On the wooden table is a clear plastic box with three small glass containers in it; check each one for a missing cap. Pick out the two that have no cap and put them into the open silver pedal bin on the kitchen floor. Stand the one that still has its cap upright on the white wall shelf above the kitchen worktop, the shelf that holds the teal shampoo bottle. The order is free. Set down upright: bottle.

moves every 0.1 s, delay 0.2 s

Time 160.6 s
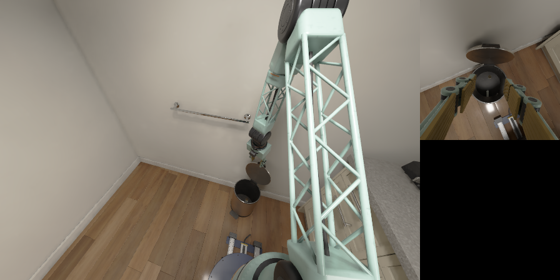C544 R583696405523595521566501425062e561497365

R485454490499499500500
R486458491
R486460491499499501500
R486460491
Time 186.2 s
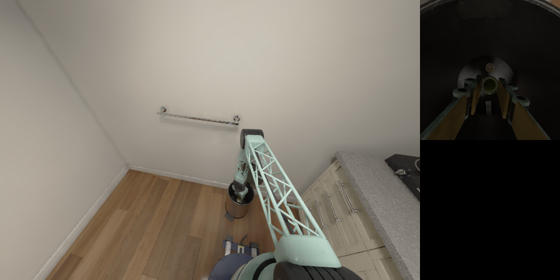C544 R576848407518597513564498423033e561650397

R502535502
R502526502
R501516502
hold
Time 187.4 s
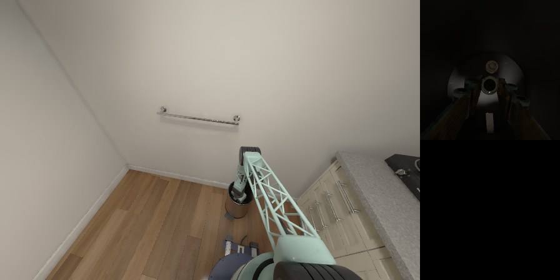C544 R577869408518597515564500423033e561669390

R500500500
R500500499
hold
hold
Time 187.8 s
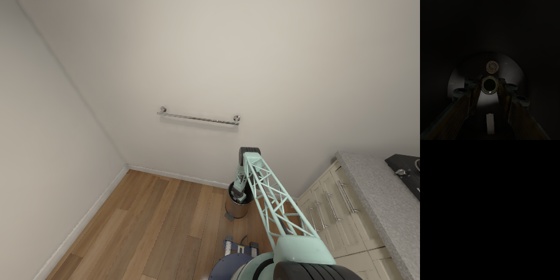C544 R577870408518597515564500424033e561669390

hold
hold
R500500500500500500523
hold
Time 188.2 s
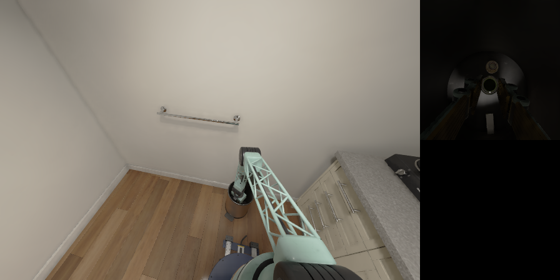C544 R577870408518597515564500423033e561669390

hold
hold
hold
hold
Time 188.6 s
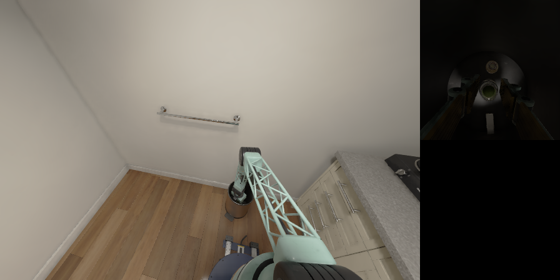C544 R577870408518597515564500423056e561669390

R500499500
R500492499
R499483499
R499468500
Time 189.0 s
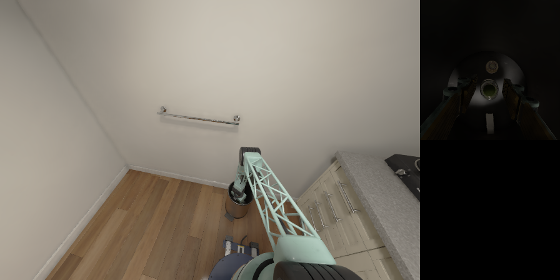C544 R577868408518597515564500423056e561668390

R499456499
R499448499
R499447498
R499447498
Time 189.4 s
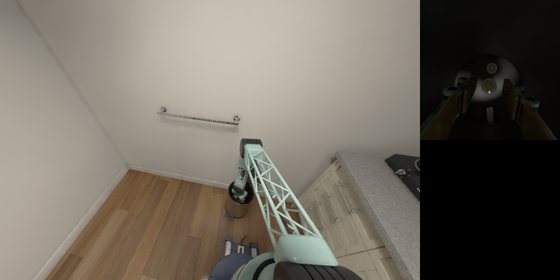C544 R576851408518597516565501424056e561651397

R499447498
R499447498
R499446499
R499446499
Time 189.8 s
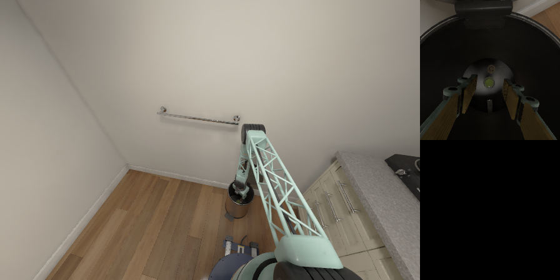C544 R575827407517597517565502424056e561628402

R500447499
R500447499
R500446499499501499500
R500446499500501498500
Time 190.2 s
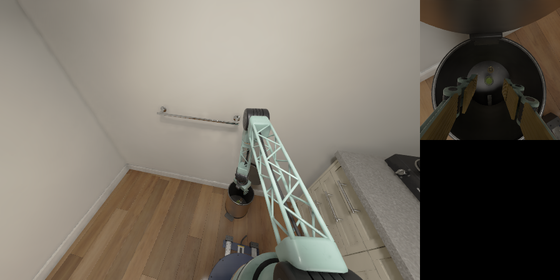C544 R575804406517597516565501424056e560604404

R501447500
R501446500499500498500
R501446500499500498500
R500447500500500498500
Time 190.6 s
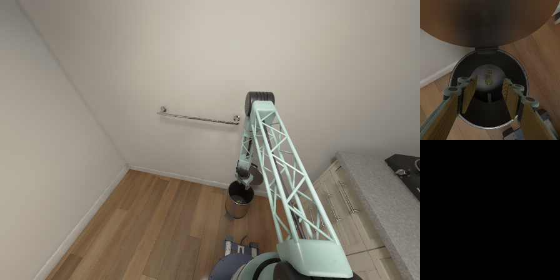C544 R575780406519597518564501424056e559581403

R500447500
R500446500500500498500
R500447500
R500448500500501498500
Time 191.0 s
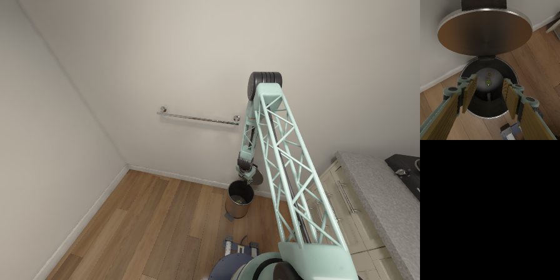C544 R575757406521596520565501424056e557558398

R501451500500501498500
R501463500
R501477500
R500490501
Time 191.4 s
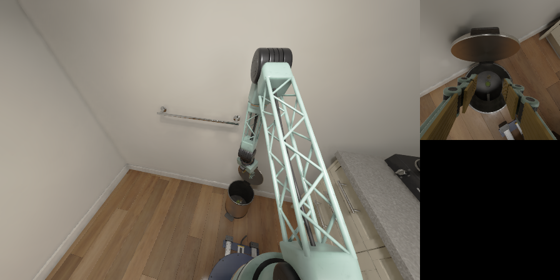C544 R575737406523595520564501423056e556538391

R500497500500500499500
R500500501500500499500
R500500500
hold
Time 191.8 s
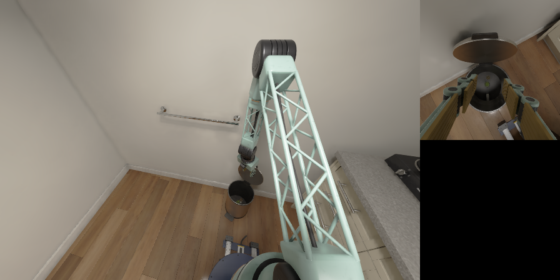C544 R575734406523595520564500423056e555535389

hold
hold
hold
hold
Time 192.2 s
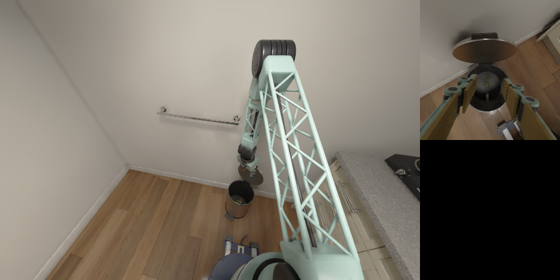C544 R575734406523595520564500423056e555535389

hold
hold
hold
hold
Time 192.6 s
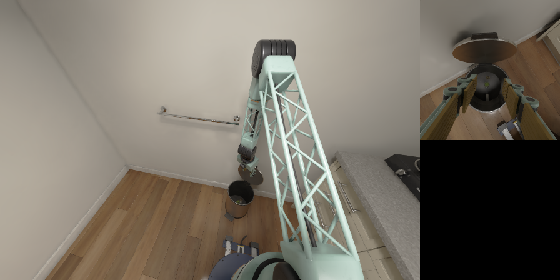C544 R575734406523595520564500423056e555535389

done
